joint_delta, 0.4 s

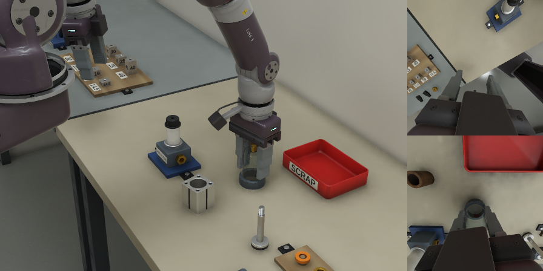R joints 8 64 41 45 0 30 0, 510 -253 889, 0 0 -100, -14 -99 0, 45. L joints -11 30 36 99 1 7 -56, 429 115 1033, 14 -3 -99, -91 -40 -11, 58. Torso joints 914. Base. Camera -362 -850 1587, 66 55 -51, 64 -77 0

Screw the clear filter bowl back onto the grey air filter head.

R499453513530500504422490 L500499500501500499500500 B500500500
